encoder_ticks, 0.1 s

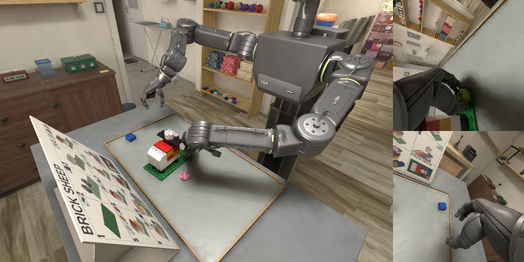R joints 111 59 -117 113 59 -74 89, 539 -296 139, 0 0 -100, 88 -48 0, 44, tips 13 11 104, 20 67 105, 5 68 105, -8 34 55, -18 33 50. L joints 70 12 -80 65 110 -66 -105, 535 -77 29, 29 -32 -90, 74 67 0, 25, tips 12 -20 104, 19 -56 105, 4 -57 104, -9 -36 47, -18 -35 43. Torso joints 718. Base. Camera 864 376 535, -52 -62 -59, -77 63 1
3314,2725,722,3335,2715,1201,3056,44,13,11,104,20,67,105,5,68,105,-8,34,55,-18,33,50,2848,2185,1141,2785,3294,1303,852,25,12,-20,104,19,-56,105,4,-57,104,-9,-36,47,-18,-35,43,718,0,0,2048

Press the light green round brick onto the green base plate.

3309,2717,723,3323,2713,1200,3072,44,13,11,104,20,67,105,5,68,105,-9,34,54,-17,33,50,2846,2180,1140,2774,3294,1300,846,10,15,-40,99,18,-45,102,5,-49,102,-9,-36,47,-18,-35,42,717,0,0,2048
